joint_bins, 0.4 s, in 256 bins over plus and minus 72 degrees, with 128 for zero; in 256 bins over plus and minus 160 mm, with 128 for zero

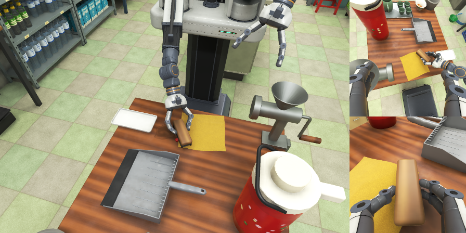R joints -12 65 81 38 -25 40, 645 23 777, 61 40 -68, 55 -84 0, 41, tips 0 -29 145, 12 30 146, -12 29 146. L joints 18 114 20 22 -90 64, 549 242 1123, 47 -23 -85, -24 -96 13, 126, tips 0 75 145, 12 -74 147, -12 -74 147. Torso joints 645. Camera 1243 161 1526, -65 -18 -74, -28 96 1

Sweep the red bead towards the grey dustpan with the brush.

137 130 140 134 122 117 54 128 128 128 128 128 128 128 128 128 128 128 128 128 128 128 255 128 128 128 128 128 128 128 128 128 128
